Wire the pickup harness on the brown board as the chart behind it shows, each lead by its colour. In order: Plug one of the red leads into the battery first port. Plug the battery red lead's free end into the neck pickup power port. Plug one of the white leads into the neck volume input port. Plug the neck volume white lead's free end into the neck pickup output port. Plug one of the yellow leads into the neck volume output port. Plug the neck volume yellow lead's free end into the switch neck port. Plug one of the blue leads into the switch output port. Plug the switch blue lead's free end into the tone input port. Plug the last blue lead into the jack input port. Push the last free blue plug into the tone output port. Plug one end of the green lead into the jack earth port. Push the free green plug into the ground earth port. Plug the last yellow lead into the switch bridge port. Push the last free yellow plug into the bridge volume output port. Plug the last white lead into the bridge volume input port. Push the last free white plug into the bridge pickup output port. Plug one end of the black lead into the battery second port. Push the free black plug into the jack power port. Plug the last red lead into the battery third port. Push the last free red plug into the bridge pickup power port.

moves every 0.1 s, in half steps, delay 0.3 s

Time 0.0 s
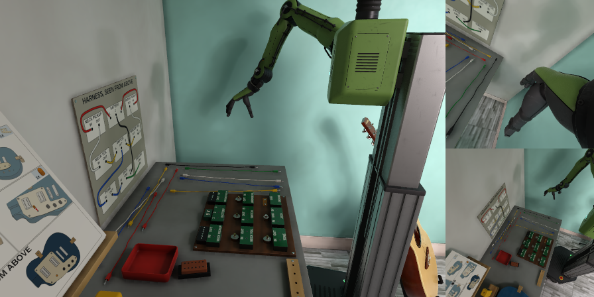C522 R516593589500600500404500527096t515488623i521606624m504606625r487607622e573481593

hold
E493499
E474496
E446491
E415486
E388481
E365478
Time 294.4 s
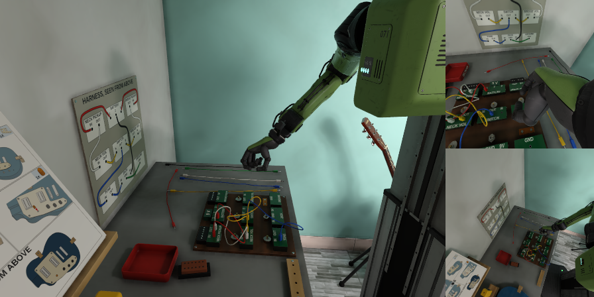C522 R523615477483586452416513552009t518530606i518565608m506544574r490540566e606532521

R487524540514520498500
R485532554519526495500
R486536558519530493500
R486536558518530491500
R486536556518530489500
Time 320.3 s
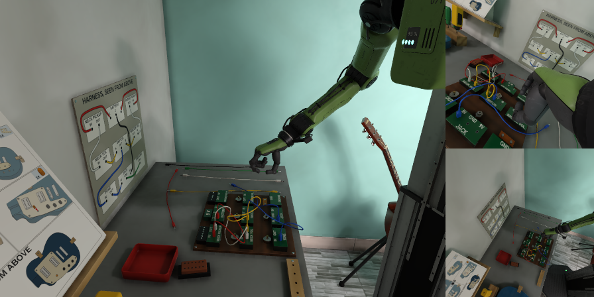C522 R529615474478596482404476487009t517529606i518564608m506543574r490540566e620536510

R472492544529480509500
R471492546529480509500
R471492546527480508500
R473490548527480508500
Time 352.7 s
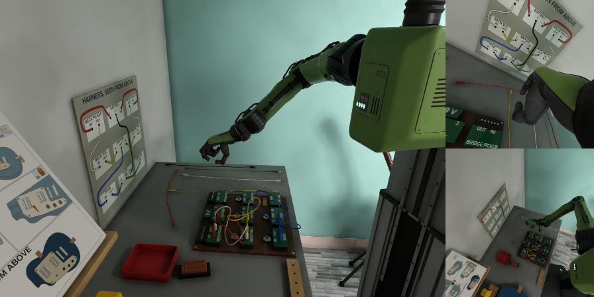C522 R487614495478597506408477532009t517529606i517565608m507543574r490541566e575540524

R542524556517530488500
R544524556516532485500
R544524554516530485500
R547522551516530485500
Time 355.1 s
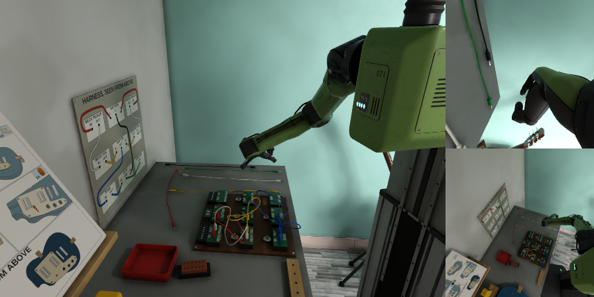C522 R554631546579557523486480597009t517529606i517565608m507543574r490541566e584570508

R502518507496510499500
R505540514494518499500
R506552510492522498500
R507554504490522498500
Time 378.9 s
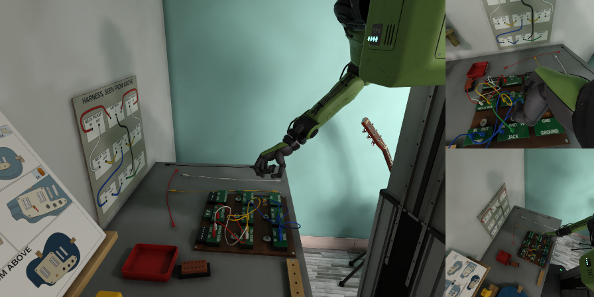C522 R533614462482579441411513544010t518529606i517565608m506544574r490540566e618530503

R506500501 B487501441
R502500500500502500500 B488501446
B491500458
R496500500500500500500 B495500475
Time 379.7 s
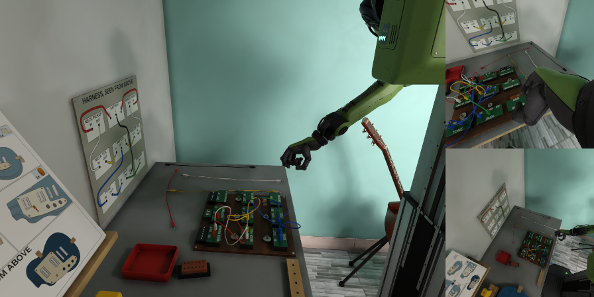C522 R559614479467578447425513565010t518529606i517565608m506544574r490540566e650530497

hold
hold
hold
hold
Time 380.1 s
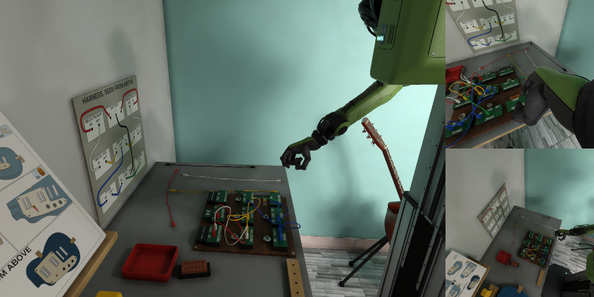C522 R558614479468579447425513565010t518529606i517565608m506544574r490540566e650530497

R482492502510494500500
R464484504522490500500
R452478506528486498500
R450476508532484498500
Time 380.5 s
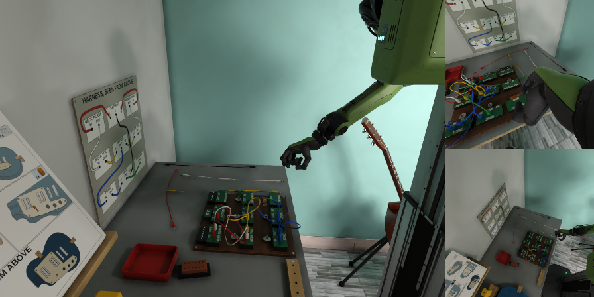C522 R558614479468579447425513565010t518529606i517565608m506544574r490540566e650530497

R448472510534484498500
R448468512534484498500
R450464512534484498500
R452460512534486496500
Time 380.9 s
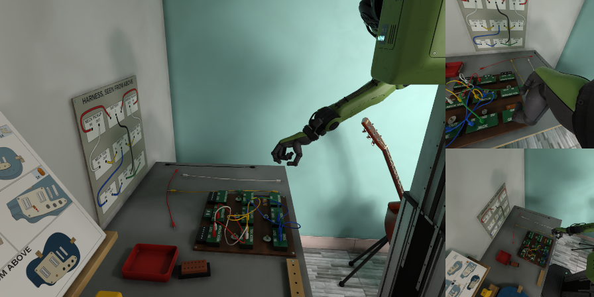C522 R549610481473588461419502559010t517529606i517565608m506544574r490540566e645533498

R452458514534486496500
R452454516534486496500
R454450516534488496500
R456448518534488494500
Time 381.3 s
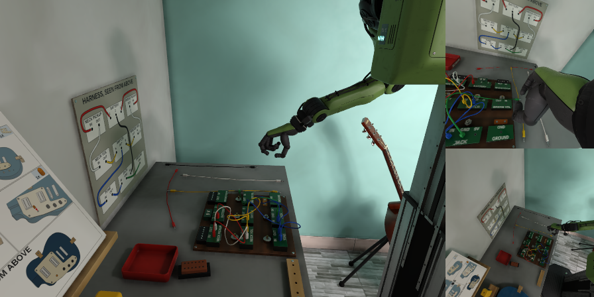C522 R538603485479596482413490547010t517529606i517565608m506544574r490540566e639538500

R458444518534488494500
R460438518534488494500
R462434520534488492500
R464430522534490492500
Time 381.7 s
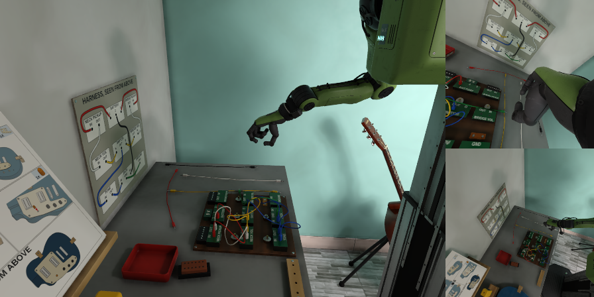C522 R528592490484599506408483535010t517529606i517565608m506544574r490540566e630542500

R464424522534490490500
R466420522534490490500
R470416522532490490500
R476418522532492490500
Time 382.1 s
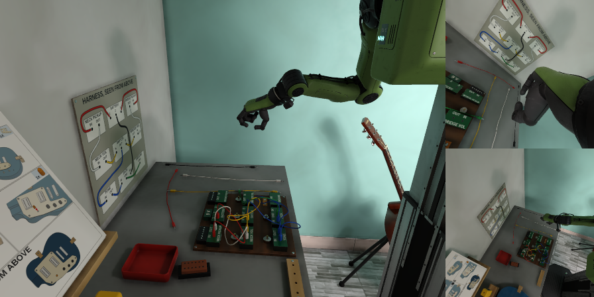C522 R520578495488595529404481521010t517529606i517565608m506544574r490540566e619547501

R482426520526492490500
R486440516520494492500
R492466510512498496500
R498488504
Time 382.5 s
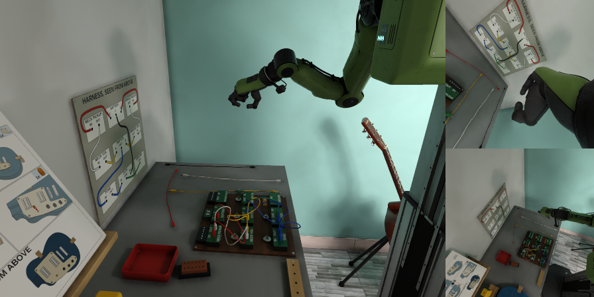C522 R514560500492586551402485510010t518529606i517565608m506544574r490540566e604549501

hold
R502500500500500500500
hold
R500504500
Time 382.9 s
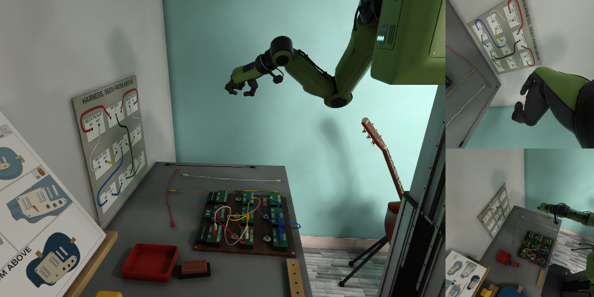C522 R512551503494581559401488506010t518529606i517565608m506544574r490540566e597549501

R498512500e500512500
R500520500e498522500
R500526498e498530500
R500532498e498536500
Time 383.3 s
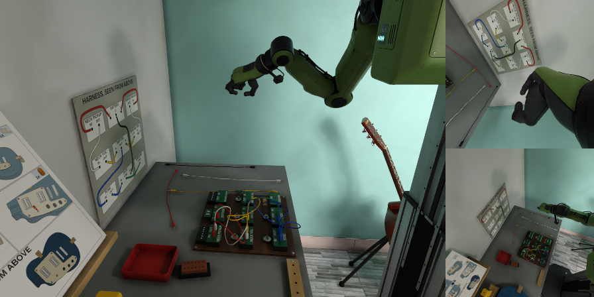C522 R512551503494581559401488506010t518529606i517565608m506544574r490540566e597549501

R500540500e500540500
R500548500e504542500
R500554500e508544500
R500550498e504544498
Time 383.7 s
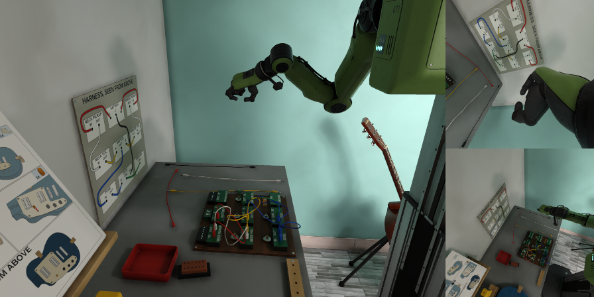C522 R512557503494581559401488506010t518529606i517565608m506544574r490540566e597555501

R500546498e502544498
R498546498e500544498
R500544498e500544498
R500542498e500544500
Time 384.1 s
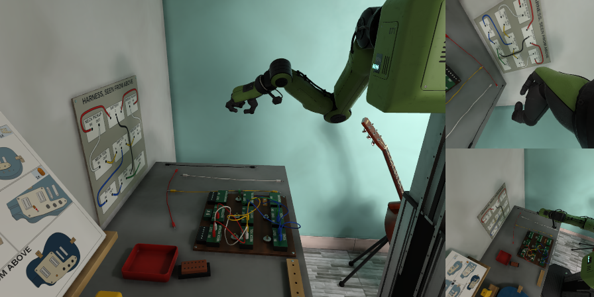C522 R512568503494581559401488506010t518529606i517565608m506544574r490540566e598565501

R500542498e500544500
R500544500e500544500
R500546498e500544500
R500546498e500544498
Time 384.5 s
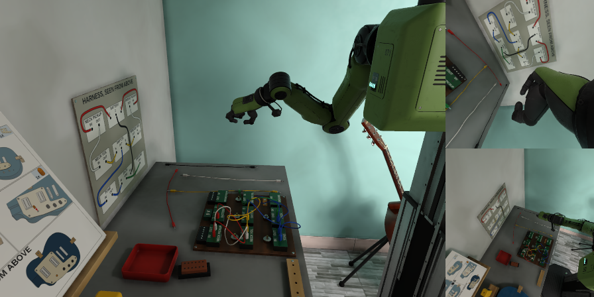C522 R512578503494581559401488506010t518529606i517565608m506544574r490540566e598575501

R500546498e500544500
R498544500e500544500
R498544500e500544500
R500544498e500544500
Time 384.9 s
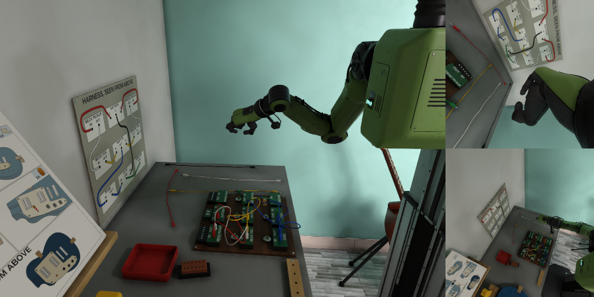C522 R512590503494581559401489506010t518529606i517565608m506544574r490540566e598588501

R500544498e500544500
R500546498e502544500
R500546498e502544500
R500546498e502544500
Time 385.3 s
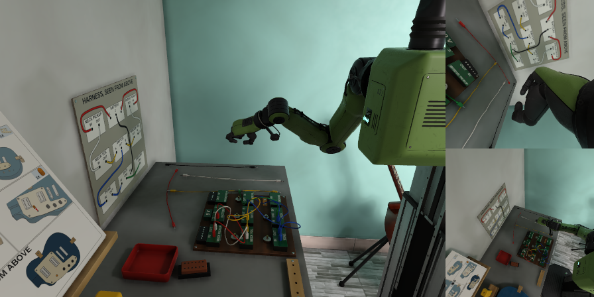C522 R512598503494581559401488506010t518529606i517565608m506544574r490540566e598595501

R500546500e500544500
R500544500e500544500
R500544498e500544500
R500542498e500544498
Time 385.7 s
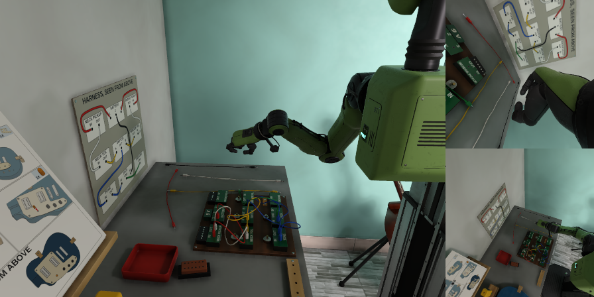C522 R512608503494581559401488506010t518529606i517565608m506544574r490540566e598605501

R500544498e500544500
R498542500e498544500
R498538500e496544500
R500530498e494540500
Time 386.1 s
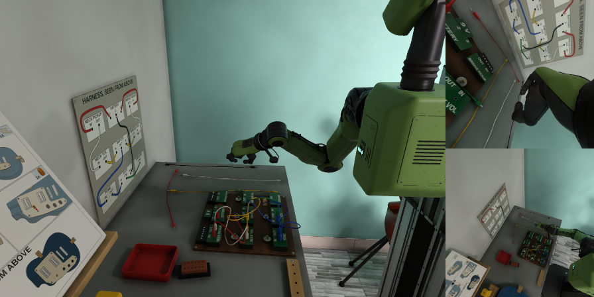C522 R512619503494581559401488506010t518529606i517565608m506544574r490540566e598617501

R500522498e496528500
R500514500e498516500
hold
hold
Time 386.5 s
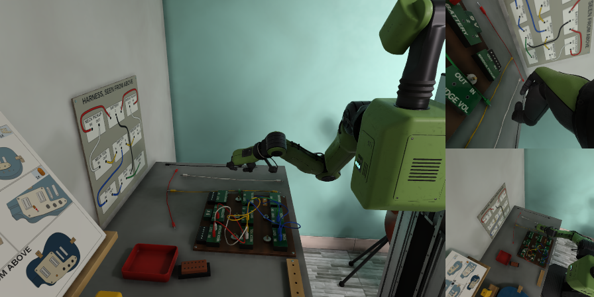C522 R512627503494581559401488506010t518529606i517565608m506544574r490540566e597624501

hold
hold
R498522500500496500500t500498500i500502500
R496542500498492500500
R498554500496490500500i500501500
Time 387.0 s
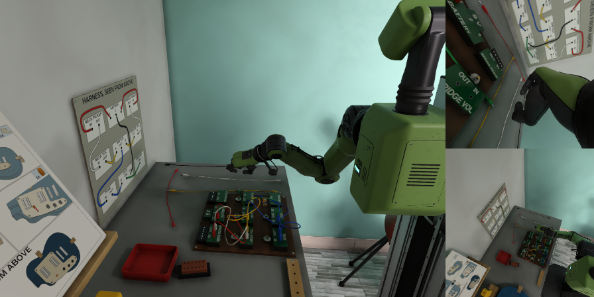C522 R512628503494580559401488506010t518529606i517565608m506544574r490540566e597626501

R498558498496490498500
R502556498496492498500
R504550498496492500500
R502540498496494500500
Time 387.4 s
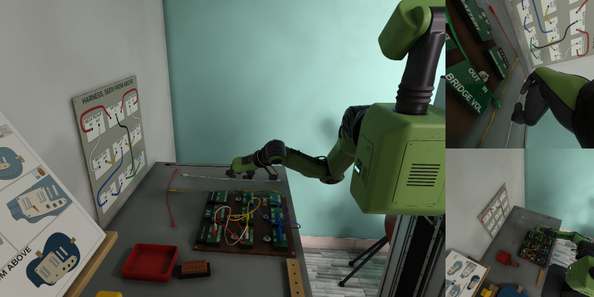C522 R511636503492581558401489502012t518528606i517567608m506544574r490540566e602627501

R500530498496498500500
R500520498496500500500
R500514500
R500508500
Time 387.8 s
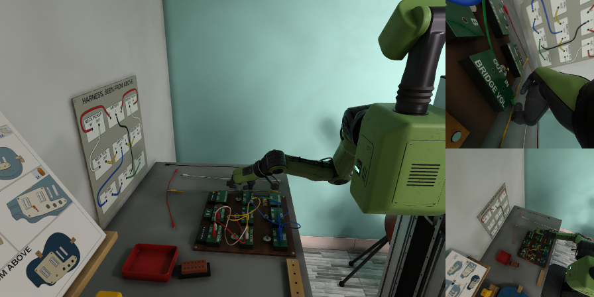C522 R512647503489583555401489496012t518527606i517567608m506544574r490540566e608627500

hold
hold
hold
Rt500504500i500496500
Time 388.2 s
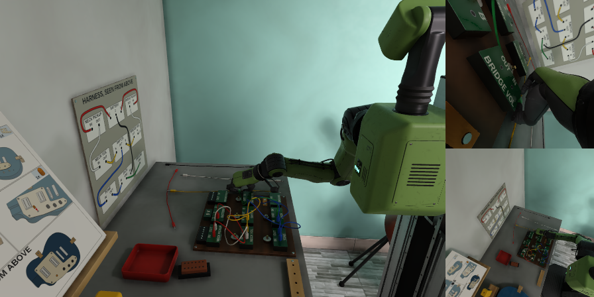C522 R512650503489584553401490497012t518527606i517567608m506544574r490540566e609627499

Rt500505500i500495500
Ri501495500
Ri501495500
Rt500501500i501495500
Rt500502500i500495500
Rt500503500i500495500
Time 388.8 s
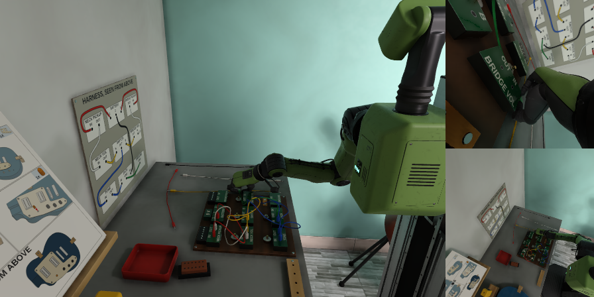C522 R512650503489584553401490497005t518532606i518562608m506544574r490540566e610627499

Rt500503500i500495500
Rt500501500i500499500
Rt500501499i500498498r500500499
Rt501503498i501496497m500500497r500500497
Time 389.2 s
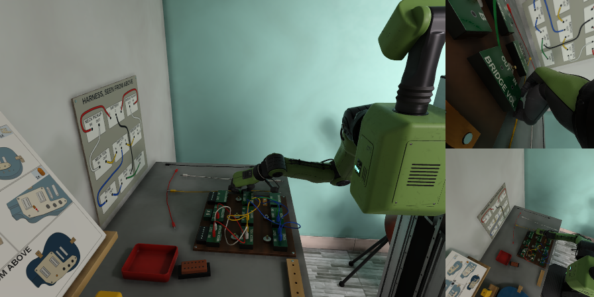C522 R512650503489584553401490497001t518534606i518556608m506544574r490540566e610627499

Rt501504497i501495496
Rt500505498i501494497m500500497r500500497
Rt500505498m500500497r500500497
Rm500500497
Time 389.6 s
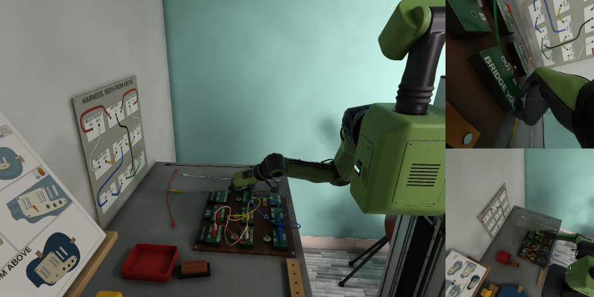C522 R512650503489584553401490497000t518535606i519555608m506544572r490541564e609627499

R500494500m500500497r500500497
R500486500502500500500m500500497
R500480500504500500500m500500497r500501497
R500476498
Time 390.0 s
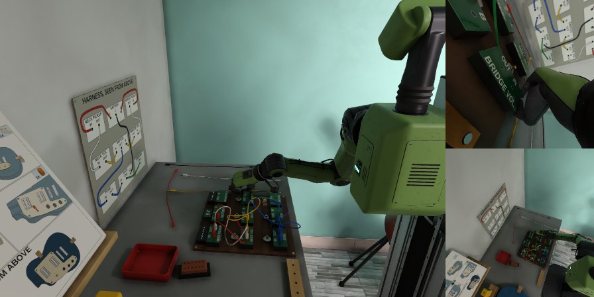C522 R512650503489584553401490497000t518535606i519555608m507544568r490541561e609627499

R500470498504502500500m500500497r500501498
R500464500506502500500
R500462500506500500500
R500466500506500500500m500501499r500501499
